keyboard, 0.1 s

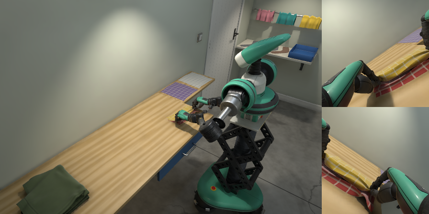R 275 1032 1538, -47 85 23, -69 -51 51, 0, tips 16 38 124, 22 50 126, 8 51 125, -12 46 121, -28 49 110. L 149 1032 1380, -32 86 40, 65 51 -57, 0, tips 12 -48 122, 21 -43 123, 4 -55 125, -13 -47 122, -27 -49 110. Base. Camera 1924, 1 56 83, 100 -1 0

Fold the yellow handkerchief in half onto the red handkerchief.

R> d1 s1 L> f1 s1
